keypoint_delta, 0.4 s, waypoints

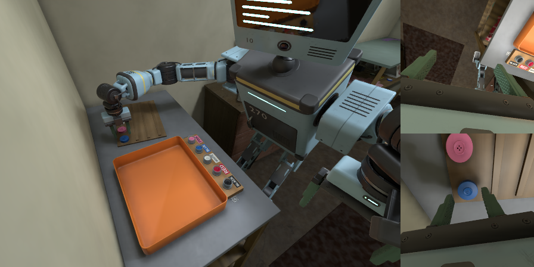R -353 577 668, 0 100 1, 87 0 49, 52. L 253 329 144, 0 100 -1, -62 1 78, 110. Base. Camera 628, 2 65 76, 100 -3 0

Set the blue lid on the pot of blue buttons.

R502528498 L500500500 B500500500
